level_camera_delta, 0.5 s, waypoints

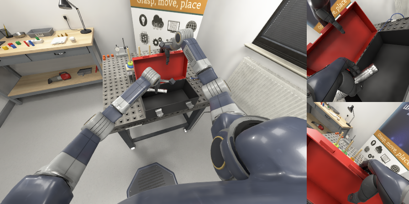R 76 386 684, -7 98 16, -39 -17 90, 78, tips 15 0 125, 21 93 125, 4 93 125, -12 94 122, -27 95 107. L 23 503 490, 0 100 3, -17 3 -98, 23, tips 15 -28 124, 21 -66 125, 4 -66 125, -13 -65 121, -27 -63 109. Camera 678, 0 79 61, 100 0 0

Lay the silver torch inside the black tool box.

R500500499501501500499t500500500i500499500m500500500r500500500l500500500 L516603503500501500485t500471489i499518494m500508497r500505499l500500500
